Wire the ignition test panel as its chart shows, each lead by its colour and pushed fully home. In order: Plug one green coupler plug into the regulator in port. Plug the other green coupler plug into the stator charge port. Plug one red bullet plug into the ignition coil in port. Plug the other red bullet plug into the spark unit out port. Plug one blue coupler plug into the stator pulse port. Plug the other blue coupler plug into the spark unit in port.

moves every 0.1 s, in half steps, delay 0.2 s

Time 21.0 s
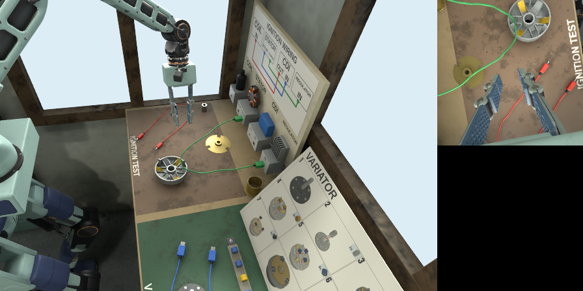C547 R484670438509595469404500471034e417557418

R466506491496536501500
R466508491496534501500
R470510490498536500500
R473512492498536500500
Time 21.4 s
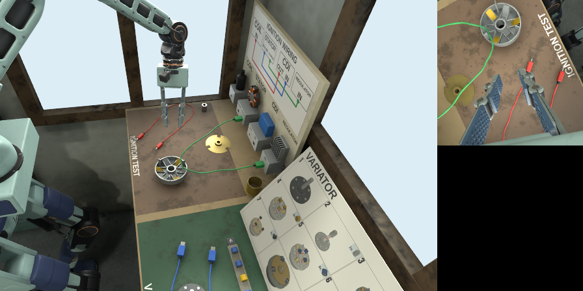C547 R476671436501594465400500498034e415557420

R475516493498536502500
R479518495498536502500
R485522496498534500500
R490526497498532500500
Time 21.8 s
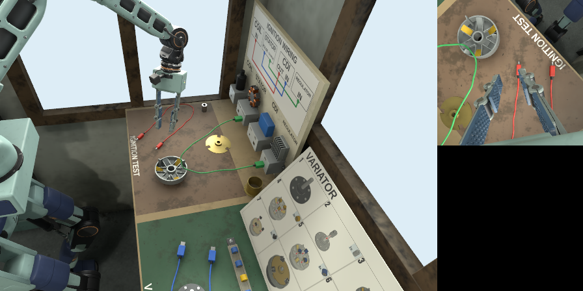C547 R470674434491593465403500525034e415558421

R494524499498526502500
R498518498498518502500
R500510500500510500500
hold
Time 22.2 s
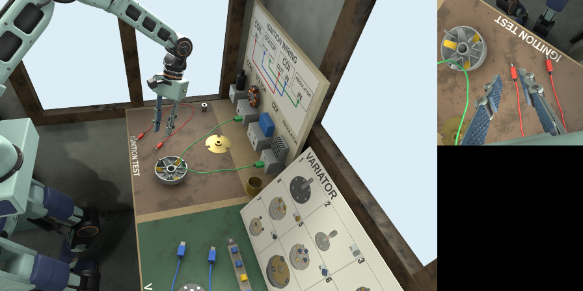C547 R469679434483593467411500546034e418562423

hold
R500502500
R498514498
R495530497
R495540497498502500500
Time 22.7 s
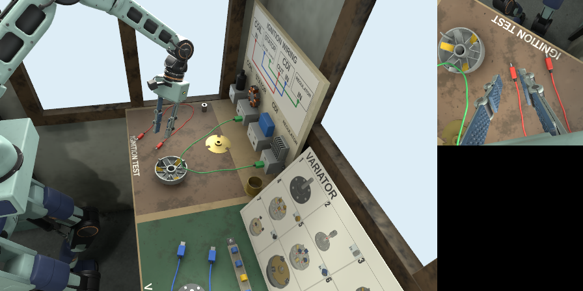C547 R468680434482593467412500548034e419563423

R494544497
R494540499
R494532499
R498518498
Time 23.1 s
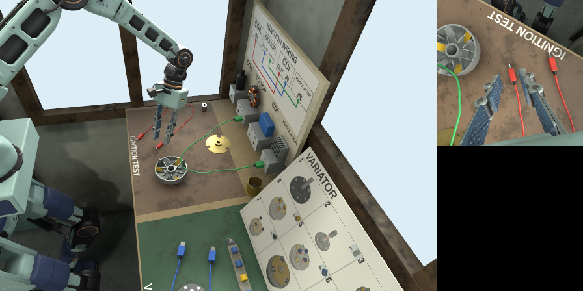C547 R467688433481592467413500549034e420568425

hold
hold
hold
R500500500500502500466
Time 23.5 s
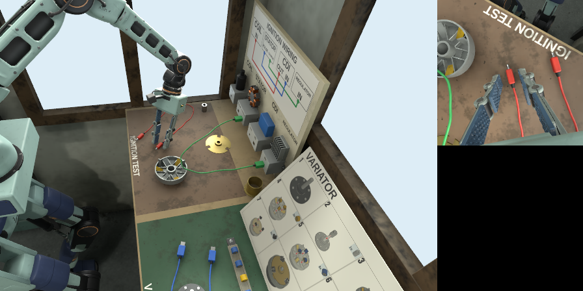C547 R467693433481592467413500549034e421570426

hold
hold
hold
hold
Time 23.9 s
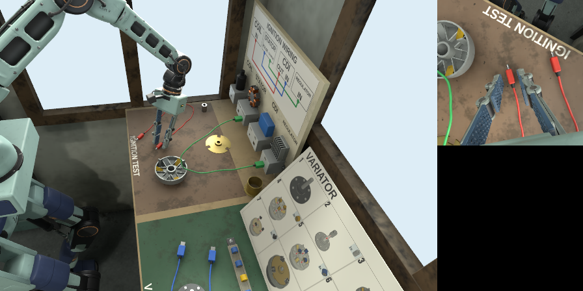C547 R467692433481593467413500550024e421570426

hold
R500486500500496500500
R500460502500490500500
R503436504500482500500
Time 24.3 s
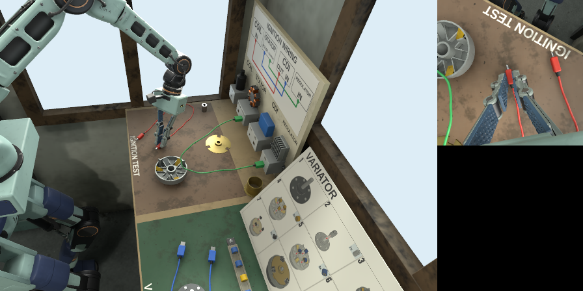C547 R467692433481593467413500550011e421570426

R507420505500472500500
R511416507500466500500e474454475
R513424508500464500500
R516430512500464500500
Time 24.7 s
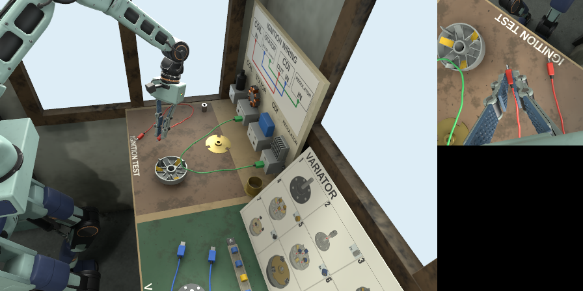C547 R467682433485593466408500540011e416562423

R516432514498464500500
R516432512498462500500
R516434510500462500500
R516434512500464500500
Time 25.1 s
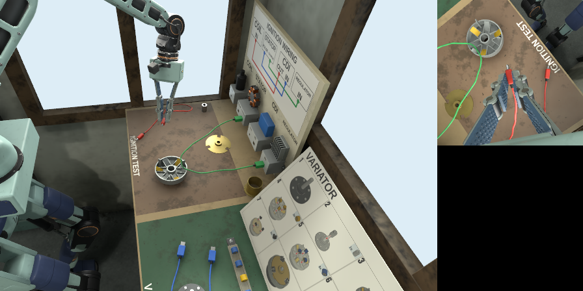C547 R471663436496593463401500510011e411554419

R516436514500464500500
R516444516500464500500
R519452518500464500500
R521460521498464500500
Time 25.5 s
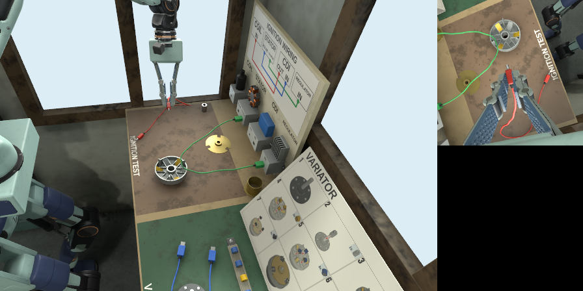C547 R474649439507593463402500482011e407548414

R524472525498464500500
R526484529500464500500
R529492532502462500500
R531504536502462500500
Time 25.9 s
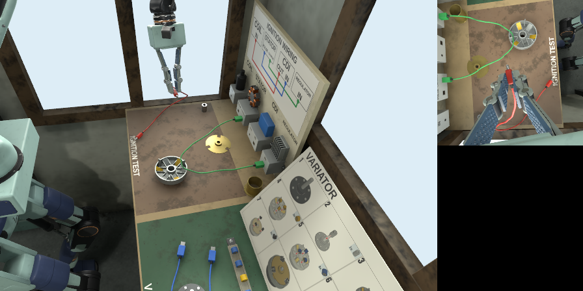C547 R479640443517592466410500455011e405546412

R532516538500464500500
R534524542500464500500
R534532544502464500500
R535538546502464500500
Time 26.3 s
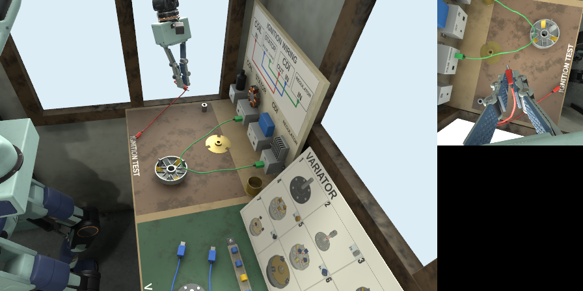C547 R485640451525593472426499432011e408548413

R537540547502462498500
R537540547502462498500
R535540548502462500500
R537540547502464500500
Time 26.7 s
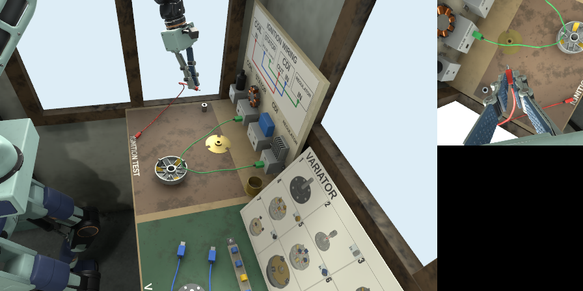C547 R493648461532593480448499415011e413553417

R537540547502464500500
R537540547502462500500
R537538545502462498500
R536540543502464498500
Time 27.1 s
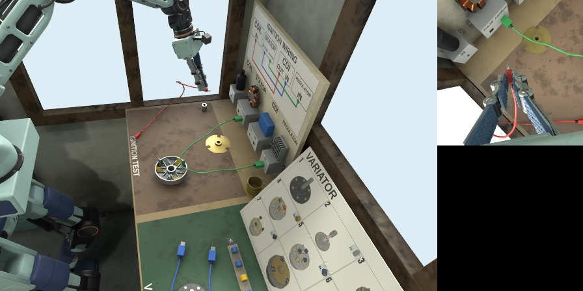C547 R501657471535593489474499403011e419561420

R540544539502464500500
R543546532502464500500
R546548524502464500500
R543540516502470498500
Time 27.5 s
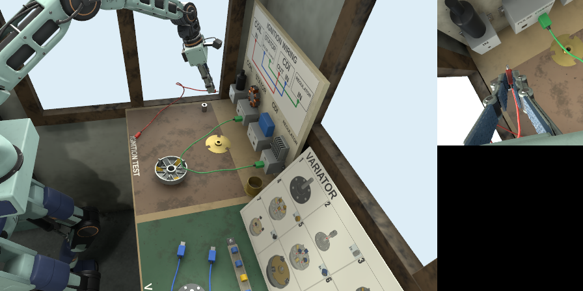C547 R509666481537593499502499400011e427571422

R540528511502480498500
R529514506
R514504502500498500500
R502500502
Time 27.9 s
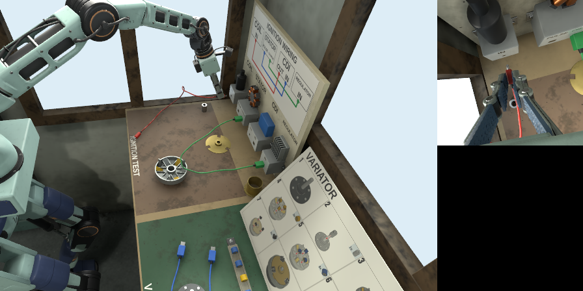C547 R519675485537593508524499403011e435581421

hold
hold
hold
hold
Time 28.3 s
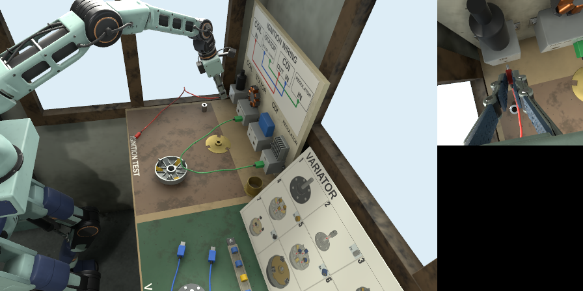C547 R520675485537593508525499403011e436583421

R504498501
R508498503
R513500504
R517500506
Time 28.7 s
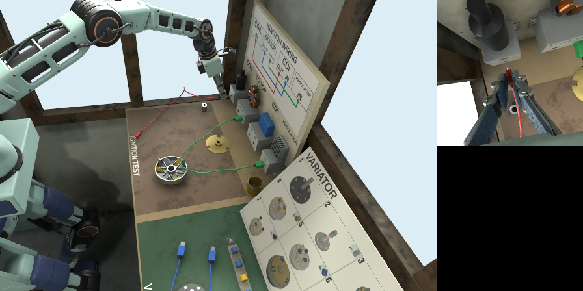C547 R521675485537593508524499403011e436583421

R523498505
R529498506
hold
R521500505
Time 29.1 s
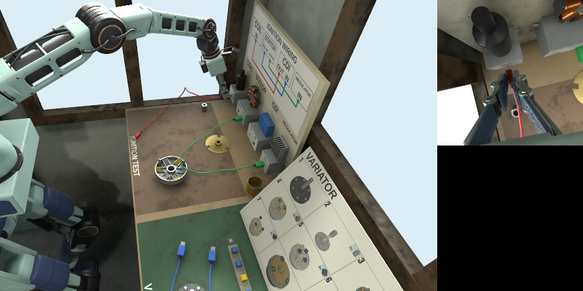C547 R523675486535593507524498403011e438589422

R514500502
hold
hold
hold
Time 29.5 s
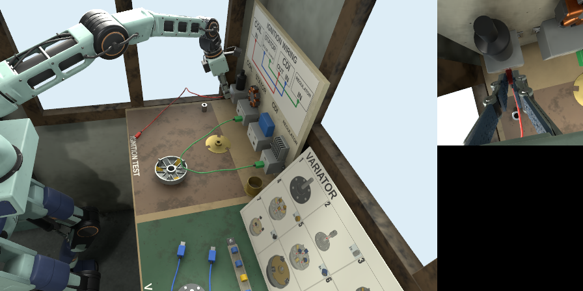C547 R524675487535593507524498403011e438592422

hold
hold
hold
R506500501
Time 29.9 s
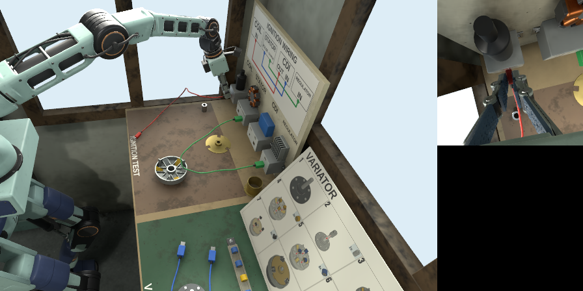C547 R524675487535593507524498403011e438592422

R496500499
R495500497
hold
hold
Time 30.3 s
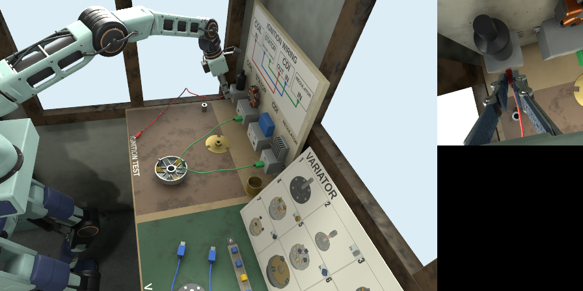C547 R524675487537593508524499403011e438589422

R496498499
hold
hold
hold
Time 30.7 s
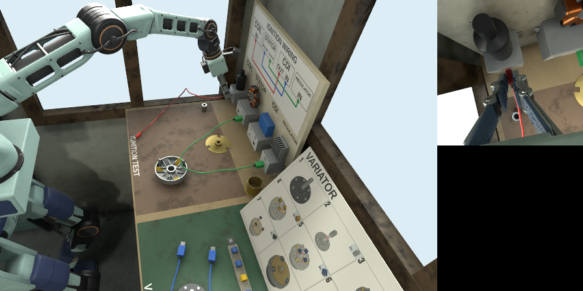C547 R524675487537593508525499403011e438588422

hold
hold
R496498499500500502523
hold
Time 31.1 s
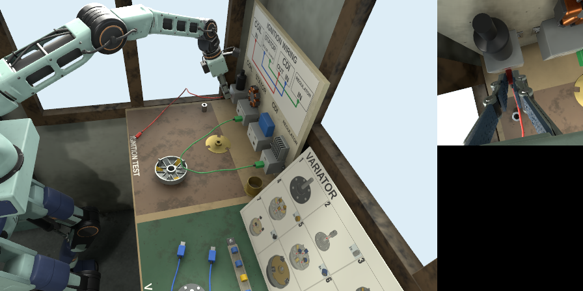C547 R524675487537593508525499403011e437588422

hold
hold
hold
hold
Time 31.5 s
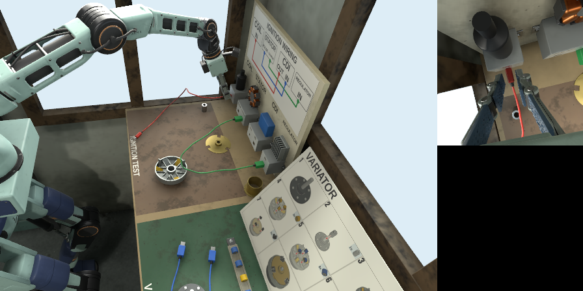C547 R524675486536593509525499403030e438588421

R498496498
R487476494500504500500
R478454487500510500500
R470442472500522500500
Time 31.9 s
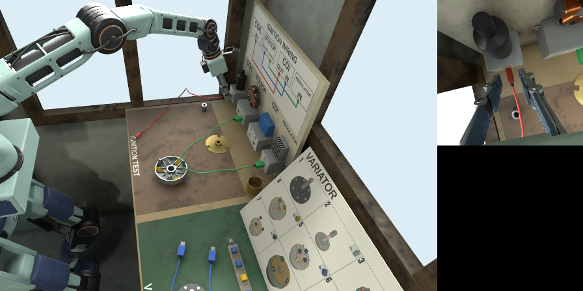C547 R524675486536593508525499403034e437587421

R468446458500532500500
R473454449498536500500
R478464446498536502500
R481472448498536502500
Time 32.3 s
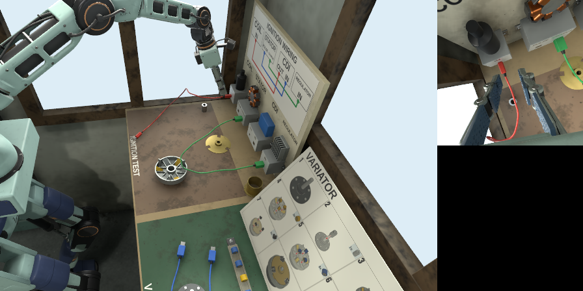C547 R518664480538593504510500400034e431574419

R479474450498536500500
R475478453498538500500e481472493
R472480455498536500500
R468484456498536502500
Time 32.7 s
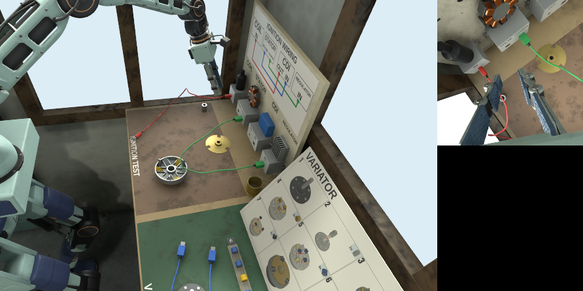C547 R513657469537593493482500402034e426565418

R462486461500536502500
R461490463500538500500
R457492466498536500500
R453496468498536500500
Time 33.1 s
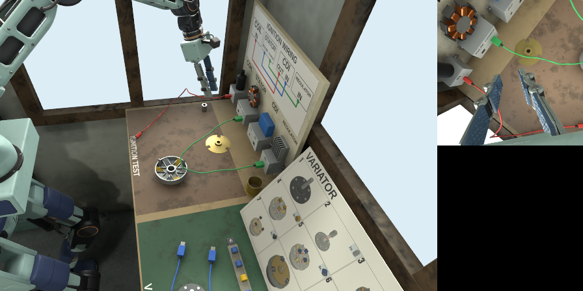C547 R506653460533593483456500410034e421559416

R449498471498536500500
R446500473498536502500
R444502473498536502500
R442504474500536500500
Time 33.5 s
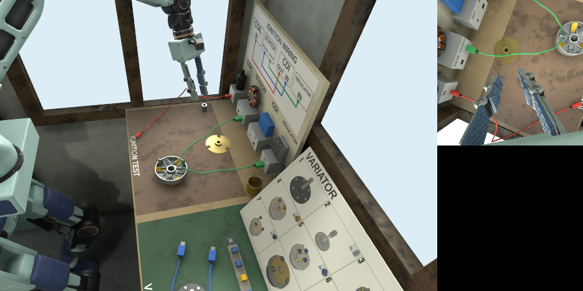C547 R496652452528593475433500426034e415554416

R442504476500536500500
R444504475498536502500
R446506477498536502500
R449512481500538500500
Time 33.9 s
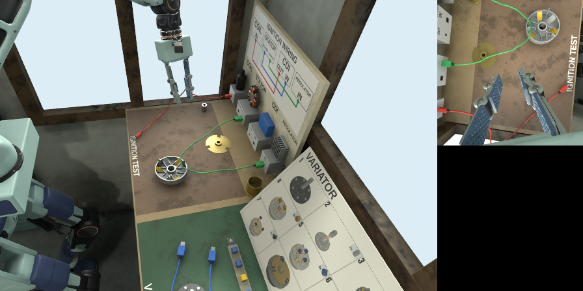C547 R483653447520593469415501447034e410550416

R447516485500538500500
R452518488498536502500
R454524492498536502500
R455530498500536500500
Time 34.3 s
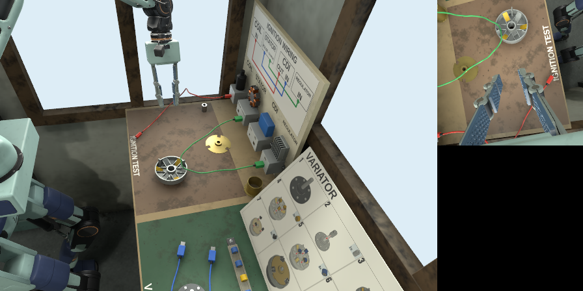C547 R472655442511593464404501473034e406549416

R458534500500536500500
R462536503500536500500
R465542507498536502500
R465546513500534502500
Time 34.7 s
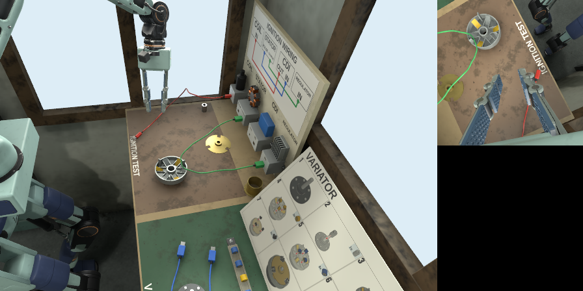C547 R462661442500593463400500500034e405550419

R466550515500534500500
R466548515500536500500
R470546514500534500500
R477536511500526500500
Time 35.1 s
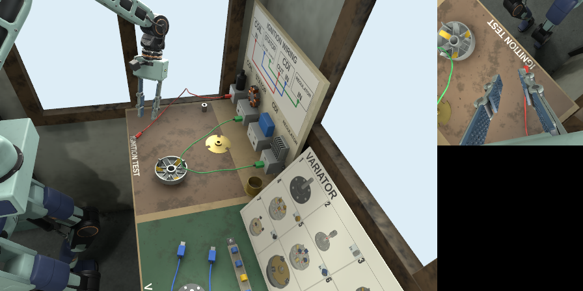C547 R454671444490593464404500527034e406555424

R483526508502518500500
R491512505502510500500
hold
hold
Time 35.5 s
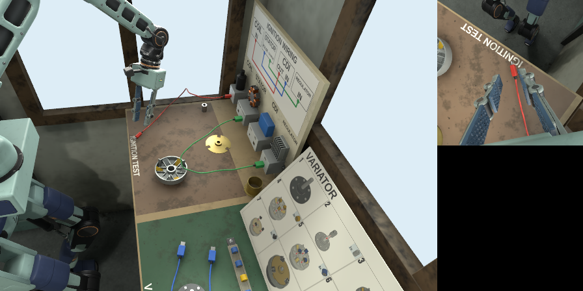C547 R449680447483593466411500546034e407560427

R500502498
R497514496500498500500
R495530495500496500500
R493542493500496500500
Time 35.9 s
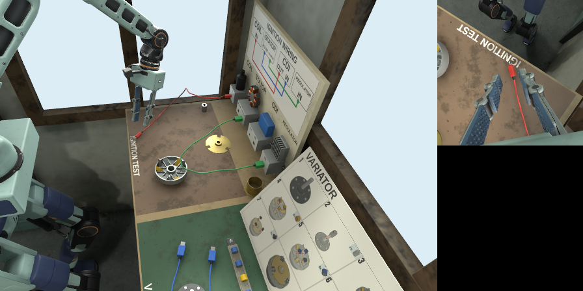C547 R448680447483593467412500547034e407560427

R493544491500496500500
R493538491500496500500
R493532495500496500500
R498516498
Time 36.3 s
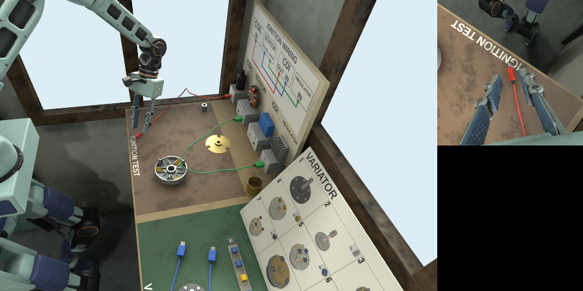C547 R447688445483593466411500545034e408563429

R500504500
hold
hold
R500500500500500500466
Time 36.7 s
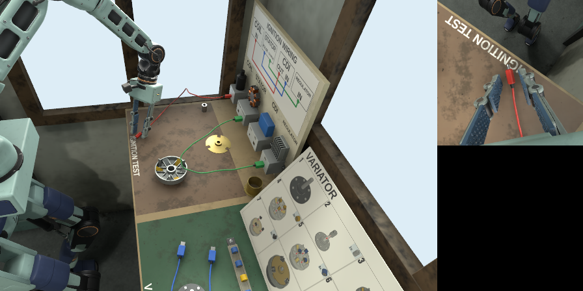C547 R446692444484593466410500543034e409565431

hold
hold
hold
hold
hold
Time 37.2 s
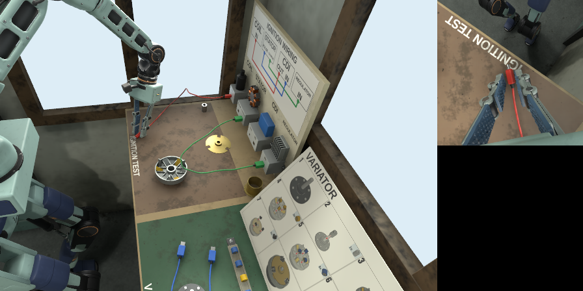C547 R446692444484593466410500543014e409565431

R502496498500498500500
R506478487500492500500
R513456474500482500500e496462470
R520438467500474500500e493452461
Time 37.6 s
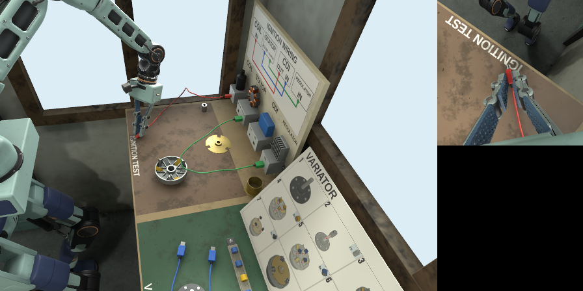C547 R446692444484593466410500543011e409565431

R525430464500466502500e485450462
R526434466500464502500e481454464
R526444470498464500500e483462466
R529450474498462500500
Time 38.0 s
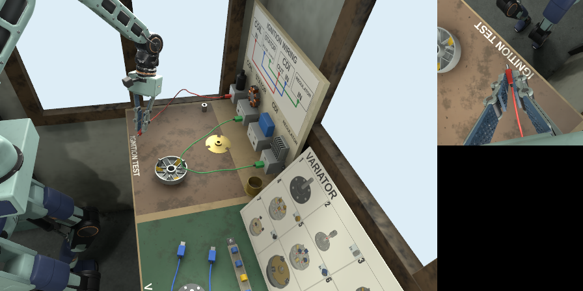C547 R450680438491593464403500525011e406555423

R531454478498462500500
R531460479500464500500
R536464483500462500500
R538470485498462500500
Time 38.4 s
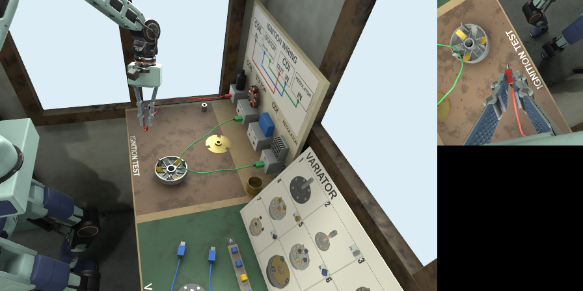C547 R456668431501593463400499496011e404547415

R543474488498464498500
R547480491500464498500
R549486491500462500500
R552492495500462500500
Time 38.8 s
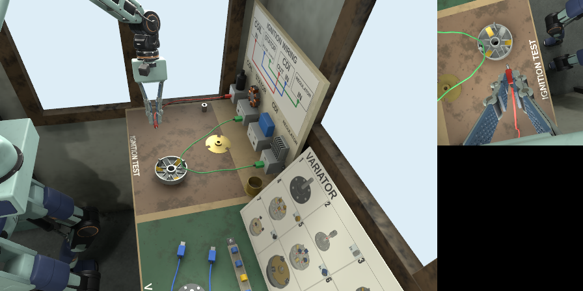C547 R465661428511593464405499469011e403543410

R554496499502464500500
R559502500502464500500
R563506499500462500500
R563508501500462498500
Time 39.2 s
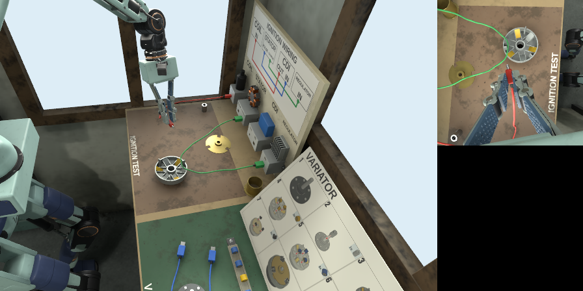C547 R476659427520593469418499443011e405542407

R563510503502462498500
R563508503502462500500
R563508503500462500500
R563510501500464500500
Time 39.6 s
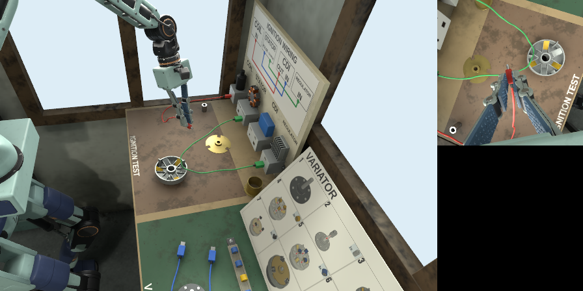C547 R490661427529593476437499422011e411544405

R563508503502464498500
R565508503502462498500
R563508501502462500500
R563510503502462500500
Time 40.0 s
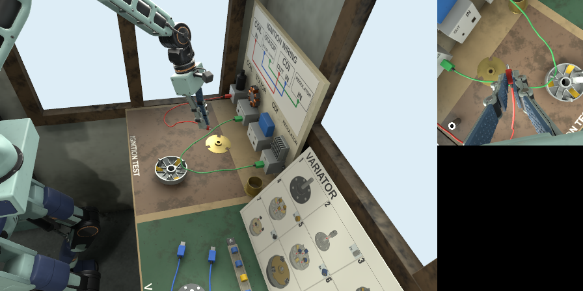C547 R504663428534593484462498408011e419547402

R561512504500462498500
R557518504500464498500
R555524506502464500500
R551532507502464500500
